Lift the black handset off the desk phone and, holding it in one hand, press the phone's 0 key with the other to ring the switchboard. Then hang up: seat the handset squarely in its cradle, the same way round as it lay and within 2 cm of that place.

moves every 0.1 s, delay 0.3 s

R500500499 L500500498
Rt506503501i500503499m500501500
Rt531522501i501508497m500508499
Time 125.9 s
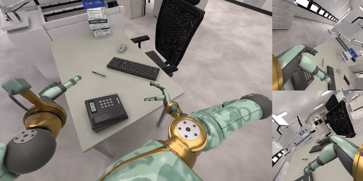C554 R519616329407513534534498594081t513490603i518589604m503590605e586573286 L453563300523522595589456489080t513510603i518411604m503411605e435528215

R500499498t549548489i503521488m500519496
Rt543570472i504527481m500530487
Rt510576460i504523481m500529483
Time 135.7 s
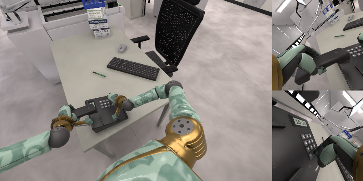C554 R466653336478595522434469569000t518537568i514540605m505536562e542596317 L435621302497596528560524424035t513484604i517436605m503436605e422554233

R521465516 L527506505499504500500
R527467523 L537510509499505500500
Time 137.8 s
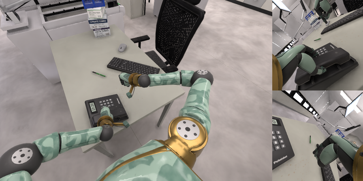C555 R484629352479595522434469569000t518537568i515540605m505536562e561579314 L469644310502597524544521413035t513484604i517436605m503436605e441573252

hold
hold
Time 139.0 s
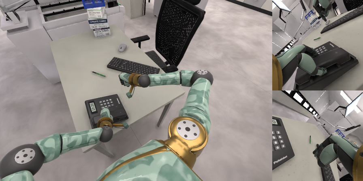C555 R484629352479595522434469569000t518537568i515540605m505536562e561579314 L468646310502597524544521413043t513488605i518432606m503432605e441575252

L504471497
L504467496
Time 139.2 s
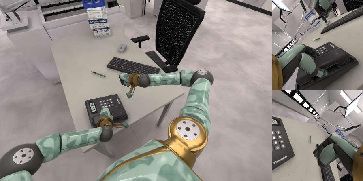C555 R484629352479595522434469569000t518537568i515540605m505536562e561579314 L469644310502597524544521413057t513496605i518425606m503426606e441574252

L504466494
L503470486
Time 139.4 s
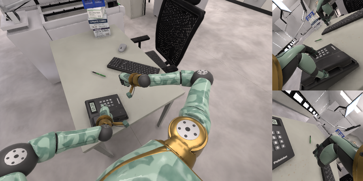C555 R484629352479595522434469569000t518537568i515540605m505536562e561579314 L469638309502597524544521413063t513499605i518423606m503423606e441571251

L501477480
L500487485
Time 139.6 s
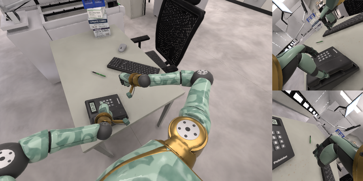C555 R484629352479595522434469569000t518537568i515540605m505536562e561579314 L470631309502597524544521413064t513499605i518423606m503422605e440565251

Le496501498
hold
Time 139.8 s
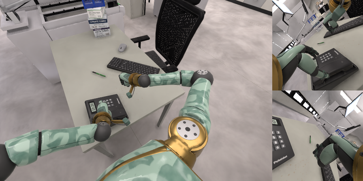C555 R484629352478595522434469569000t518537568i515540605m505536562e561579314 L470624305502597524544521413064t513499605i518423606m503422605e439559249

hold
hold
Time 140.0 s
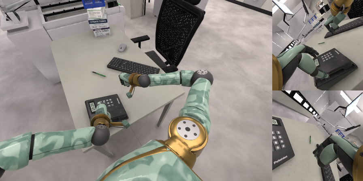C555 R484629352479595522434469569000t518537568i515540605m505536562e561579314 L470622303502597524544521413064t513499605i518423606m503422605e438556247

L500500498501500500500
hold
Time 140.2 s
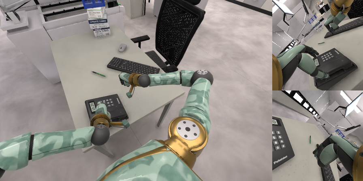C555 R484629352479595522434469569000t518537568i515540605m505536562e561579314 L470622303502597524544521413064t513499605i518423606m503422605e438557247

hold
hold
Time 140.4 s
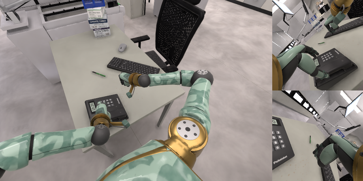C555 R484629352478595522434469569000t518537568i515540605m505536562e561578314 L470622303502597524544521413064t513499605i518423606m503422605e438557247

hold
hold
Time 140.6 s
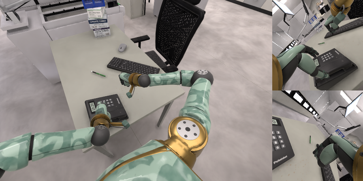C555 R484629352479595522434469569000t518537568i515540605m505536562e561579314 L470622303502597525544521413064t513499605i518423606m503422605e437557247

hold
hold
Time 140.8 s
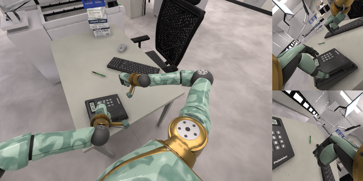C555 R484629352479595522434469569000t518537568i515540605m505536562e561579314 L470622303502597525544521413064t513499605i518423606m503422605e437557247

hold
hold
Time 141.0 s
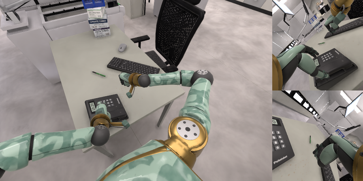C555 R484629352479595522434469569000t518537568i515540605m505536562e561578314 L470622303502597525544521413064t513499605i518423606m503422605e437557247

hold
hold
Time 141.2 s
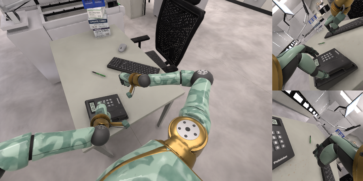C555 R484629352479595522434469569000t518537568i515540605m505536562e561578314 L470622303502597525544521413064t513499605i518423606m503422605e437557247

done
